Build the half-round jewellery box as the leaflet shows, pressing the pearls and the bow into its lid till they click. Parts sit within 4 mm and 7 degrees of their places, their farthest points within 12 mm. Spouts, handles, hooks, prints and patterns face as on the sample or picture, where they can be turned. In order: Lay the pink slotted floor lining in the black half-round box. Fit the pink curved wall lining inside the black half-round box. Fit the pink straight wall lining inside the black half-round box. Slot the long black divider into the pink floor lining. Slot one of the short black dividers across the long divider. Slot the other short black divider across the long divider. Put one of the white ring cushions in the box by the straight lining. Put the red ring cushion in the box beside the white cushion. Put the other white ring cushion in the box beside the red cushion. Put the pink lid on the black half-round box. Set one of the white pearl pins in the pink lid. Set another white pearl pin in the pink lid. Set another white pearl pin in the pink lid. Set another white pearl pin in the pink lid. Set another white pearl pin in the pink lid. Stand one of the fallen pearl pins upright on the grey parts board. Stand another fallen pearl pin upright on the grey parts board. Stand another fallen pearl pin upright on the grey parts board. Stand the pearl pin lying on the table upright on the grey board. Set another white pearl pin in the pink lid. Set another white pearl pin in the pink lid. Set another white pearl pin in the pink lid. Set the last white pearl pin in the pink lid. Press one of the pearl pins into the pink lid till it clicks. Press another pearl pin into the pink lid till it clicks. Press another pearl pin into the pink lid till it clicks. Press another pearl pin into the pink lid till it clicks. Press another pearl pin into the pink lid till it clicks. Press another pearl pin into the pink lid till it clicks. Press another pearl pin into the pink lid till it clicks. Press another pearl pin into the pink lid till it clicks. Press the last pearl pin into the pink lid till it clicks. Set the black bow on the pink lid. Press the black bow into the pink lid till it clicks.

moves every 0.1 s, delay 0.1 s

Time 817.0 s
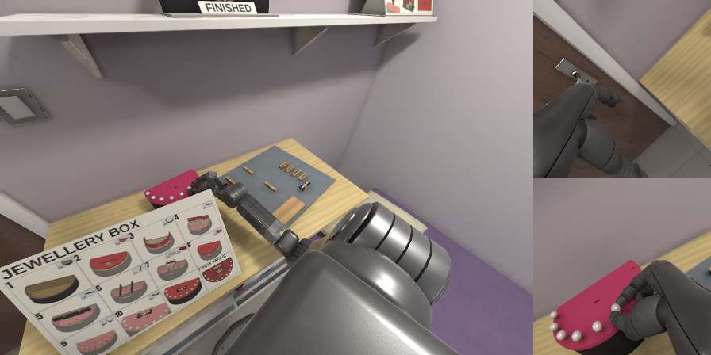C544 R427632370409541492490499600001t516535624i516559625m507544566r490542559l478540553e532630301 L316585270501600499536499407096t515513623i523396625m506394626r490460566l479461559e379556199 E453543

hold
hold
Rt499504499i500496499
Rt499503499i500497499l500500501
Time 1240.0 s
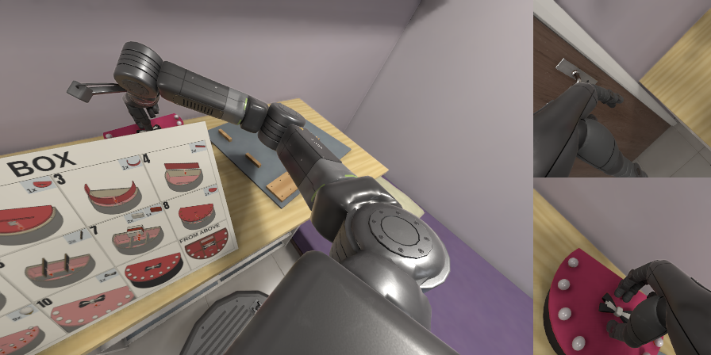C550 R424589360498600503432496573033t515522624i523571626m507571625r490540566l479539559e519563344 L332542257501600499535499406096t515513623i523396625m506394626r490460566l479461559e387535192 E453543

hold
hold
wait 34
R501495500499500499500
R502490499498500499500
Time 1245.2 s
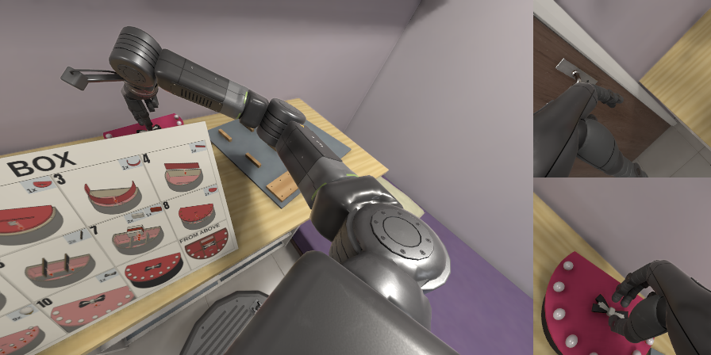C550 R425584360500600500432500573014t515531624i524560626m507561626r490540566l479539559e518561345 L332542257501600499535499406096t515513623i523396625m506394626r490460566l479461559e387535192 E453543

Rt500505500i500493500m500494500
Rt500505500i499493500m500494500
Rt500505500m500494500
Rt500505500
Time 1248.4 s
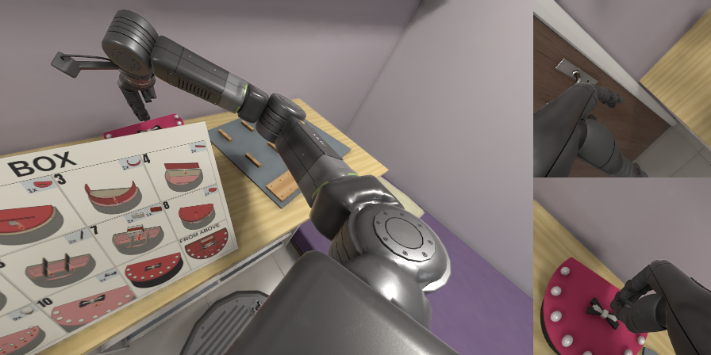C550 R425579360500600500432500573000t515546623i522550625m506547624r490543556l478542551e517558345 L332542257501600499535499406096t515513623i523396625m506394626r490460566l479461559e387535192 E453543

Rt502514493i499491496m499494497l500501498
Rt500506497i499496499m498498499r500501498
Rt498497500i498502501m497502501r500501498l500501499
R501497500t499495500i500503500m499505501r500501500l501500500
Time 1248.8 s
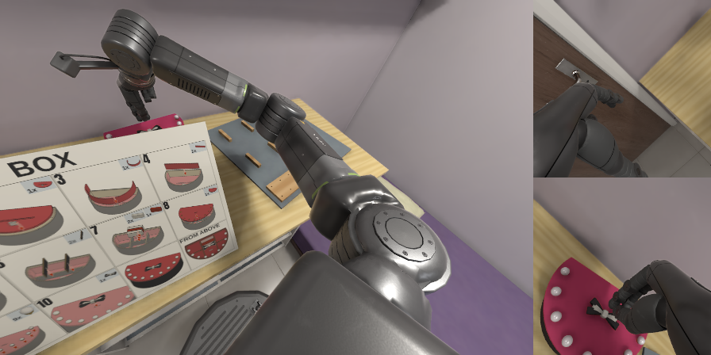C550 R425579360500600500432500573000t516545622i525550626m505548624r490544554l477543549e517558345 L332542257501600499535499406096t515513623i523396625m506394626r490460566l479461559e387535192 E453543

R501493500t500486501i501512501m500515502r500498504l500499503
R501486500t500476501i502522502m500525502r500498507l501498506
R501479500t500476501i501525501m500525501r500497507l501497507
R501474499i500518498m501516499
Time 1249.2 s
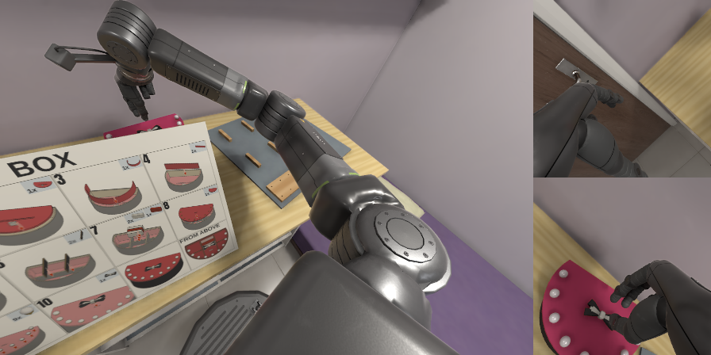C550 R425575360500600500432500573025t515527624i526565628m505567627r490542559l478541553e516557345 L332542257501600499535499406096t515513623i523396625m506394626r490460566l479461559e387535192 E453543

R501473499i498508498m501506499r500497504e494483499
R501477499t500498500r500499503l500500502
R501482500
R501490500r500501502l500500502
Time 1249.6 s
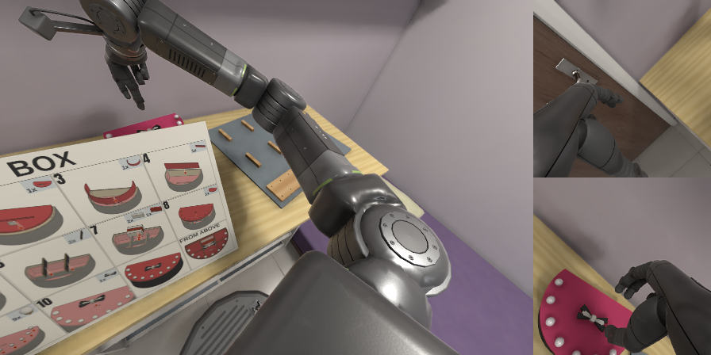C550 R425565360500600500432500573047t515516624i525577626m506578626r490539564l478540557e515550344 L332542257501600499535499406096t515513623i523396625m506394626r490460566l479461559e387535192 E453543

R501495500t500501501i499499500m500499500
hold
Rr500500501
R502499500l501499501
hold
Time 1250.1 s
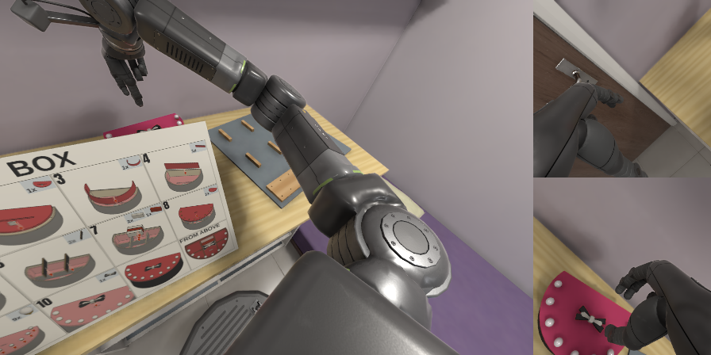C550 R425564360500600500432500573045t515517625i524577626m506577626r490540566l479539560e514549344 L332542257501600499535499406096t515513623i523396625m506394626r490460566l479461559e387535192 E453543

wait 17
R506499499t500497500i500503500m500503500
R513498498t500491500i500509500m500509500
R522497497t500488500i500512500m500512500
R530497496
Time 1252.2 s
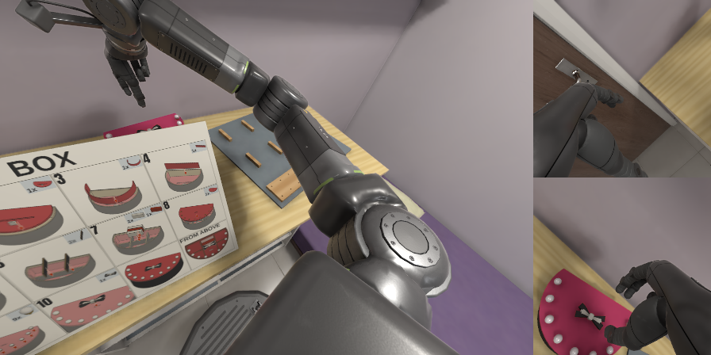C550 R427564360500600500432500573051t515514625i524580626m506580626r490540566l479539560e516549345 L332542257501600499535499406096t515513623i523396625m506394626r490460566l479461559e387535192 E453543

R540497494
R547497493
R550495493
R551496492e544501504
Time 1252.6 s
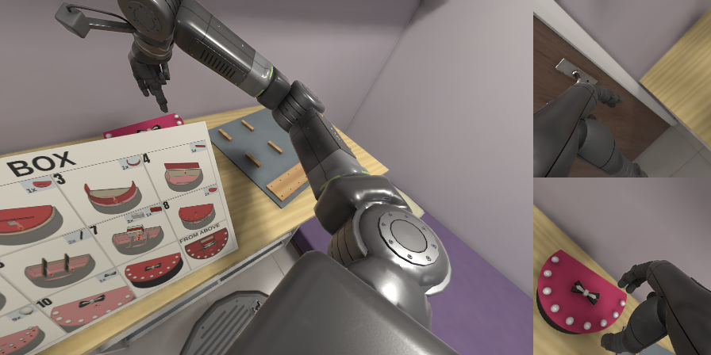C550 R441563358499600501432499573069t515505625i524589626m506589626r490540566l479539560e528552348 L332542257501600499535499406096t515513623i523396625m506394626r490460566l479461559e387535192 E453543

R551496492
R551496492
R551496493
R549496493
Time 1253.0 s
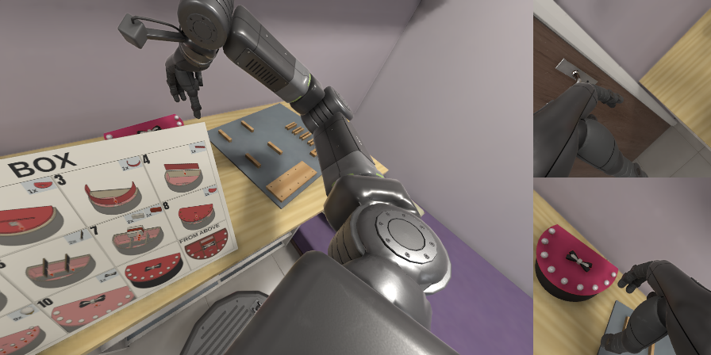C550 R462562355499600501432499573070t515504625i524589626m506589626r490540566l479539560e547553349 L332543258501600499535499406096t515513623i523396625m506394626r490460566l479461559e386535192 E453543

R542496493
R536497494
R526497496
R517498497
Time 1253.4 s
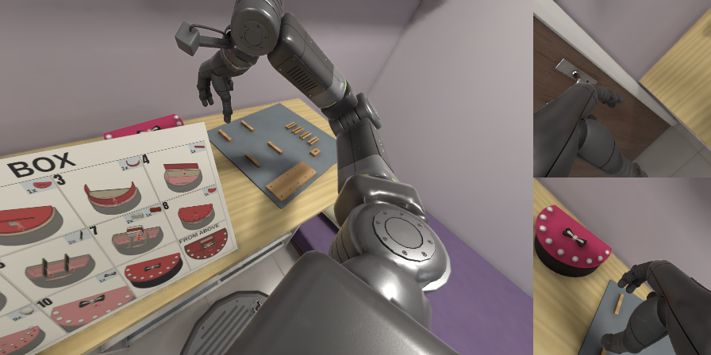C550 R479561353499600500432499573070t515504625i524589626m506589626r490540566l479539560e563552347 L332543258501600499535499406096t515513623i523396625m506394626r490460566l479461559e386535192 E453543

R508498498
hold
hold
hold
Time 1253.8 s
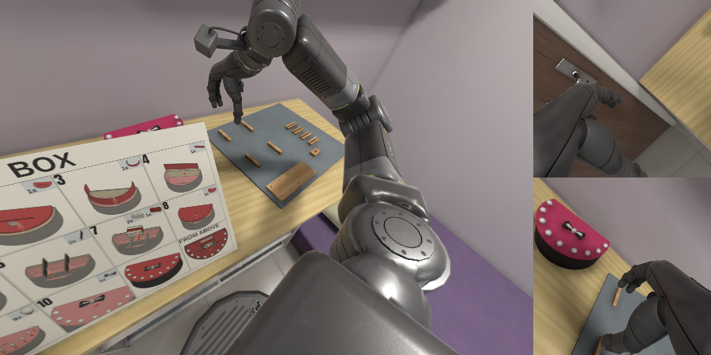C550 R483561352500600500432500573070t515504625i524589626m506589626r490540566l479539560e568552345 L332543258501600499535499406096t515513623i523396625m506394626r490460566l479461559e386535192 E453543

hold
hold
hold
hold
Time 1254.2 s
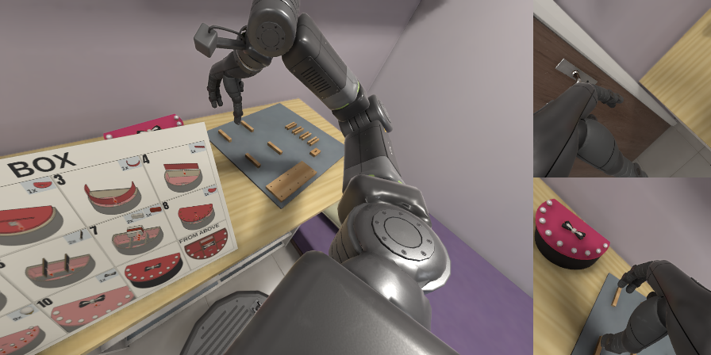C550 R483560352500600500432500573070t515504625i524589626m506589626r490540566l479539560e568552345 L332543258501600499535499406096t515513623i523396625m506394626r490460566l479461559e386535192 E453543

hold
hold
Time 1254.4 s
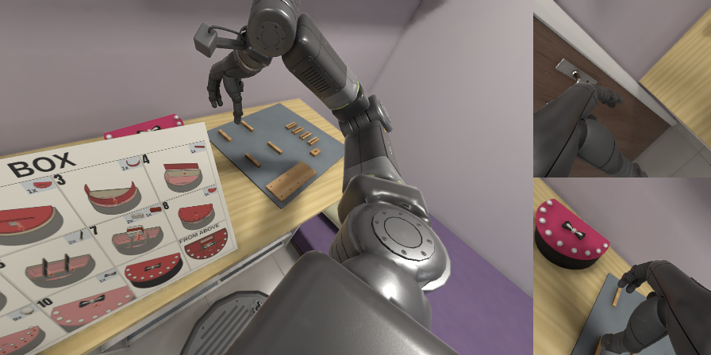C550 R483560352500600500432500573070t515504625i524589626m506589626r490540566l479539560e567552345 L332543258501600499535499406096t515513623i523396625m506394626r490460566l479461559e386535192 E453543

hold
hold
hold
hold
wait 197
done
